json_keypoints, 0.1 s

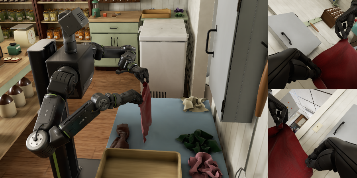R 430 -210 1043, 55 37 -74, 62 42 67, 0, tips 11 36 105, 19 38 104, 3 44 106, -9 36 47, -18 35 43. L 443 -16 1042, 48 -46 -74, -54 51 -67, 0, tips 12 -39 105, 21 -39 105, 2 -40 105, -8 -36 46, -18 -35 42. Base. Camera 561 -1253 1675, -13 87 -47, 99 13 -3
{"right": {"points": [363.9, -254.9, 1131.8, 424.2, -214.1, 1035.9, 436.5, -205.8, 1049.2], "thumb": [11.4, 36.4, 104.8], "index": [19.0, 37.7, 104.0], "middle": [3.4, 44.3, 106.1], "ring": [-8.5, 36.0, 47.2], "little": [-18.3, 35.3, 43.0]}, "left": {"points": [385.2, 38.9, 1130.9, 437.7, -11.2, 1034.9, 448.5, -21.5, 1048.2], "thumb": [12.2, -38.7, 104.6], "index": [20.6, -39.3, 104.6], "middle": [1.8, -40.2, 105.1], "ring": [-8.2, -35.9, 46.5], "little": [-18.3, -35.4, 42.3]}, "base": [0.0, 0.0, 0.000]}

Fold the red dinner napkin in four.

{"right": {"points": [363.8, -255.0, 1131.8, 424.1, -214.2, 1035.9, 436.4, -205.9, 1049.3], "thumb": [14.4, 53.3, 97.8], "index": [17.5, 33.4, 102.4], "middle": [4.1, 34.8, 101.0], "little": [-17.8, 34.9, 42.9]}, "left": {"thumb": [13.7, -53.2, 98.8], "index": [17.3, -32.1, 101.2], "middle": [3.9, -33.1, 101.1], "ring": [-8.3, -36.1, 46.3], "little": [-18.0, -35.4, 42.3]}}
